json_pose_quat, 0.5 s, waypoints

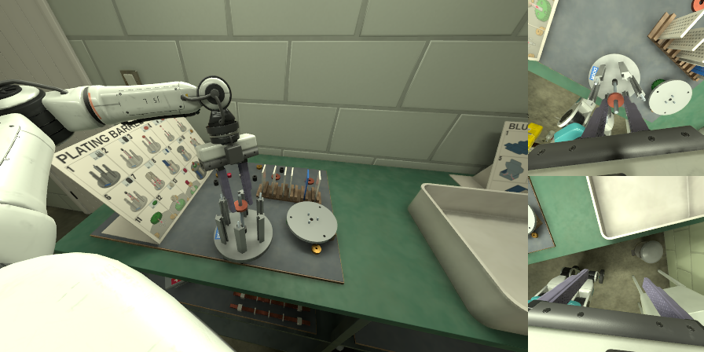R 384 -348 289, 0 0 -100, 0 -100 0, 128. L 379 268 153, -12 -24 -96, 90 -43 0, 37. Head 32 38. Camera 143 46 490, 67 42 -62, 53 -85 0
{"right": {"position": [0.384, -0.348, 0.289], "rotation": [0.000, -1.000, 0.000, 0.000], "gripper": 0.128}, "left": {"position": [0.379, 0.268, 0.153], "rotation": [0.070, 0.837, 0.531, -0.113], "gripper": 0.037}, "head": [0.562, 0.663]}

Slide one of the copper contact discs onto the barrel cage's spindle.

{"right": {"rotation": [0.000, -1.000, 0.009, 0.000]}, "left": {"position": [0.380, 0.267, 0.084], "rotation": [0.070, 0.837, 0.532, -0.112], "gripper": 0.030}, "head": [0.558, 0.664]}
